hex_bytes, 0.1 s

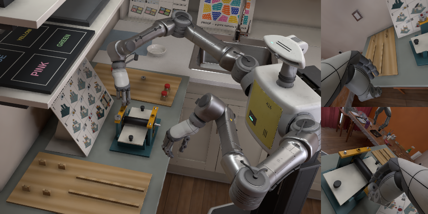R -100 1092 1492, 1 100 1, 22 1 -98, 19, tips 16 34 133, 26 69 135, 7 70 135, -11 44 67. L 119 1052 1135, 0 100 1, 96 0 29, 30, tips 15 -28 134, 25 -74 135, 7 -73 135, -11 -74 131. Base. Camera 1235, 4 60 80, 100 -6 0

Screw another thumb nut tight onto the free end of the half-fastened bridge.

8017F9800803806A27F57800800800800800800800800800800800800800800800800800800B72800800800800800800800800800800800800800800800
